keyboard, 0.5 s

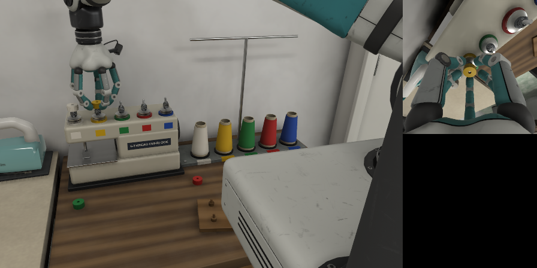R -263 296 791, 0 100 0, 14 0 -99, 36, tips 0 -26 147, 25 -8 146, 15 21 146, -15 21 147, -25 -8 147. Base. Camera 524, 1 44 90, 100 -2 0

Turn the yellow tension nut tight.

> a1 q20 x14 thumb 0 9 0 index -6 1 0 middle -4 -5 0 ring 5 -7 0 little 8 3 0
